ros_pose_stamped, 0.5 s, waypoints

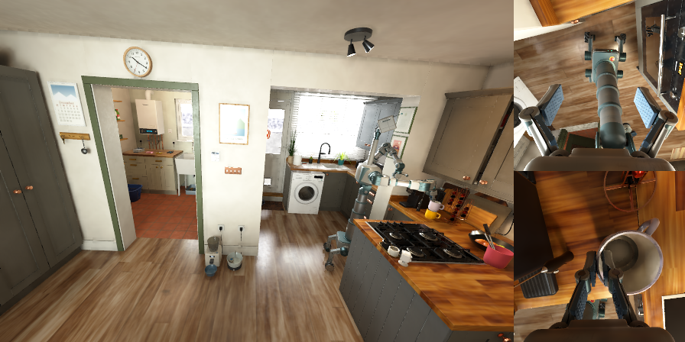R 629 -66 175, 37 8 -93, 17 -98 -2, 8. L 308 65 263, 0 0 -100, 0 -100 0, 96. Base. Camera -693 -2232 941, -25 92 -30, 96 28 6
right_pose: {position: {x: 0.6295, y: -0.0661, z: 0.1750}, orientation: {x: -0.978, y: -0.085, z: -0.190, w: 0.025}}
right_gripper: {position: 0.0076}
left_pose: {position: {x: 0.3081, y: 0.0646, z: 0.2625}, orientation: {x: -1.000, y: 0.000, z: 0.001, w: 0.000}}
left_gripper: {position: 0.0960}
base: {forward: 0.0000, left: 0.0000, turn_left: 0.000}

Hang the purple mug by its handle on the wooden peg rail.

right_pose: {position: {x: 0.5452, y: -0.0565, z: 0.2259}, orientation: {x: -0.962, y: -0.191, z: -0.190, w: 0.042}}
right_gripper: {position: 0.0000}
left_pose: {position: {x: 0.3072, y: 0.0648, z: 0.2627}, orientation: {x: -1.000, y: 0.000, z: 0.000, w: 0.000}}
base: {forward: 0.0001, left: 0.0000, turn_left: 0.000}
